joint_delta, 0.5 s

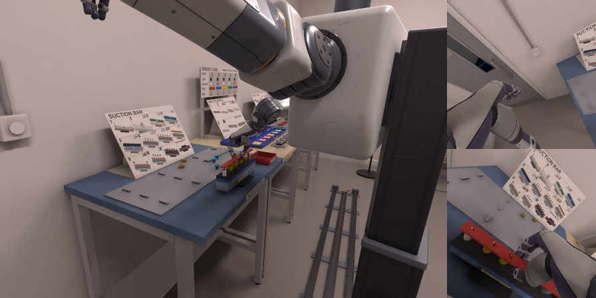R joints 60 52 -87 133 25 -76 74, 439 -132 956, 4 -2 -100, 97 22 4, 17, tips 16 30 124, 24 62 125, 6 62 125, -10 43 56, -22 42 51. L joints 157 73 -101 122 98 -115 70, 353 353 1378, 0 0 -100, -88 -48 0, 96, tips 15 12 123, 21 -106 124, 4 -106 125, -13 -107 122, -28 -104 102. Torso joints 782. Base. Camera -115 624 1257, 62 -74 -28, -77 -64 1

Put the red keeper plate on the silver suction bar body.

R488498495492484508503485t501519494i499490497m499491496r500500500l500500500 B500500500
